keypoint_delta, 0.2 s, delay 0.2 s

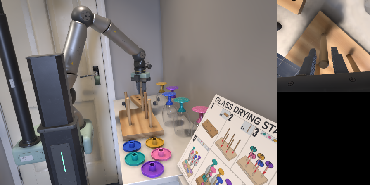R -8 339 1152, 0 100 0, 81 0 -59, 29. Base. Camera 489, -2 28 96, 100 8 0

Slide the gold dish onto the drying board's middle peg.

R500483500
